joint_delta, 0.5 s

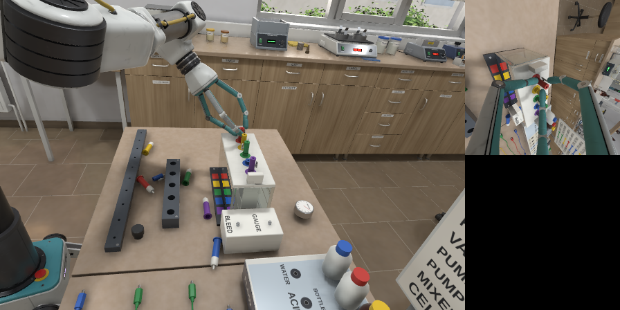R joints 69 29 -78 85 -152 89 -77, 714 -186 169, 56 -40 -73, 43 -61 67, 24, tips 0 -17 199, 17 9 200, -16 9 200. Torso joints 472. Base. Camera 409 -776 526, 37 75 -55, 92 -38 10

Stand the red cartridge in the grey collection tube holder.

R527543553621563577642497t500501500i498499499m501500499 B500500500
